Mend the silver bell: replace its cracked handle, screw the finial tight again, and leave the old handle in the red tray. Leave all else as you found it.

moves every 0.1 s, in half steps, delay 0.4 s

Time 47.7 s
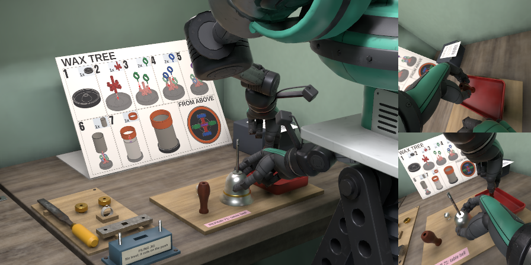C519 R520637575421561504504499600042t516518624i524575626m508577625r490543556l478542551e618586496 L538633604500600500478500402017t515470624i524439625m506435625r490457556l478458551e507551508

Lt500505500i500494500m500495500r500501501l500501501
Lm500497499r500503503l500500503
Lt500503500m500499500r500502506l500501504
Lr500501504l501503504
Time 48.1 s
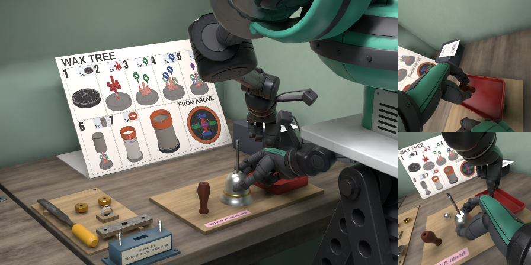C519 R519637575421561504504499600042t516518624i524575626m508577625r490543556l478542551e618586496 L539634604500600500478500402021t515472625i524437625m507433626r490457556l478458551e508551508

L499500502i500499500r500500503l501502505
L499490502t500504500i500495501m500496500r500499504
L499478502
L499454502i500496500r500499503l500500502
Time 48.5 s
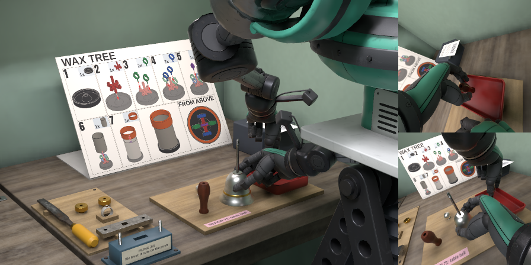C519 R520637575421561504504499600042t516518624i524575626m508577625r490543556l478542551e618586496 L538634604500600500478500402030t515476625i524432625m507430625r490460560l478459554e508551508

L500430500r500500502
L489414494e436464495
L478410485498502499500r500501501
L461424473498514499500
